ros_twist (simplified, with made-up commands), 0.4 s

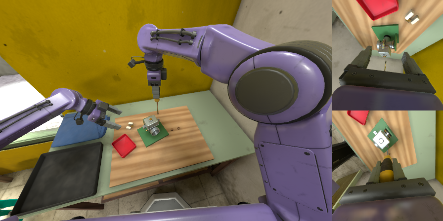R 533 12 318, 0 0 -100, 100 -7 0, 30. L 487 213 198, 9 -64 -76, 99 15 0, 85. Base. Camera 129 -5 640, 67 -5 -74, -7 -100 0

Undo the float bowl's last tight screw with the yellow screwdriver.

right_twist: {linear: {x: 0.000, y: 0.001, z: -0.077}, angular: {x: 0.00, y: 0.00, z: -0.02}}
right_gripper: {position: 0.000}
left_twist: {linear: {x: 0.000, y: 0.000, z: 0.000}, angular: {x: 0.00, y: 0.00, z: 0.00}}
left_gripper: {position: 0.085}
cmd_vel: {linear: {x: 0.000, y: 0.000}, angular: {z: 0.000}}
